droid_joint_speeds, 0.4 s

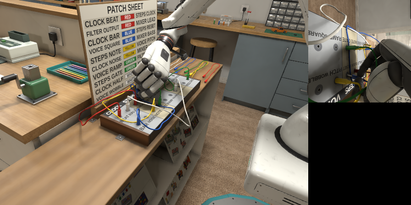R joints 18 29 105 -102 -89 16, 592 35 67, 50 42 -76, -64 77 0, 0, tips 24 53 155, 26 77 157, 9 64 89, -14 61 80, -31 59 72. Torso joints 459. Base. Camera 234 579 421, 40 -76 -51, -87 -50 6

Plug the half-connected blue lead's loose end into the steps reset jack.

[0.06, 0.00, 0.06, 0.06, -0.02, -0.14, 1.00, 0.001, 0.003, -0.002, 0.001, -0.004, -0.002, 0.000, 0.000, 0.000, 0.000, 0.000, 0.000, 0.000, 0.000, 0.000, 0.000, 0.000, 0.000, 0.000]
